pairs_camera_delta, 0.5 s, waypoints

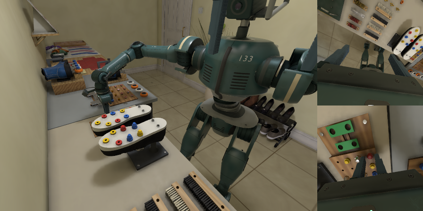R -292 38 866, 0 86 51, -53 -43 73, 26. L 136 -76 217, -1 86 52, -74 -35 58, 110. Base. Camera 527, 1 -86 -52

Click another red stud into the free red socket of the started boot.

R: position x=+0 y=+11 z=+6 rotation rx=-0.2 ry=-0.1 rz=+0.1 | L: position x=+0 y=+0 z=+0
